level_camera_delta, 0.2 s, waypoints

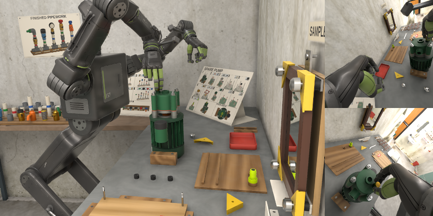R -26 202 1116, 1 100 0, 6 -1 -100, 13, tips 16 29 125, 24 57 125, 6 59 126, -10 43 56, -22 41 51. L 145 150 1368, -9 97 -24, -57 15 81, 8, tips 18 -30 106, 18 -64 108, 6 -44 74, -10 -40 66, -22 -39 60. Base. Camera 487, -1 25 97, 100 5 0

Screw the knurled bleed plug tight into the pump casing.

R499500500501500501508t500497500i500506500m500505500r500500500l501499501 L499500500500500500501t500500500i500500500m500500500r500500500l500500500 B500500500
